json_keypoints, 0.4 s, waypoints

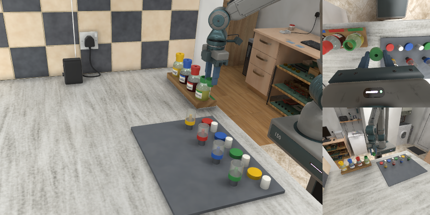R 403 -228 158, 0 0 -100, -5 100 0, 39. Camera 961 712 603, -32 -82 -47, -94 33 6
{"arm": {"points": [403.5, -228.0, 278.1, 405.0, -257.3, 158.1, 401.7, -198.7, 158.1]}}

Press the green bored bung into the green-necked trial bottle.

{"arm": {"points": [385.0, -305.1, 291.7, 385.9, -315.5, 171.8, 384.2, -295.3, 171.7]}}
